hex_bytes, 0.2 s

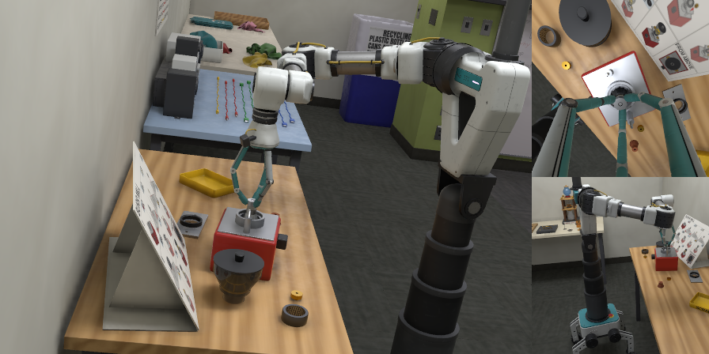R 54 602 1525, 0 100 0, -51 0 86, 19, tips 0 -16 199, 15 5 199, -11 11 199. Base. Camera 772, 5 33 94, 99 -14 0

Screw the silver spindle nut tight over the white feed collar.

7FD7FF7F5800800800F6B80073284091A84E8677348C285A800800800
